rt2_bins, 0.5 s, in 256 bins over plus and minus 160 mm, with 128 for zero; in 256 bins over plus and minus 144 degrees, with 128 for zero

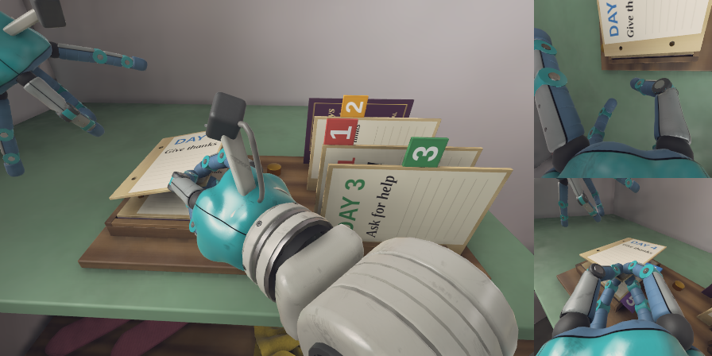R 370 132 81, 65 75 -13, 56 -59 -58, 1, tips 0 -7 122, 7 0 123, 0 7 123, -7 0 122. L 425 301 112, 41 -30 -86, -64 -77 -3, 31, tips 0 23 123, 96 0 108, 0 -22 123, -96 0 108. Base. Head 12 34. Camera 164 18 233, 82 17 -55, 20 -98 0

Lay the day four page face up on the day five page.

0 128 129 118 126 128 128 255 128 128 128 128 128 128 128 128 128 128 128 128 128 128 128 128 128 128 191 128 128 128 128 128 128 128 128 128 128 128 128 128 128 128 128 128
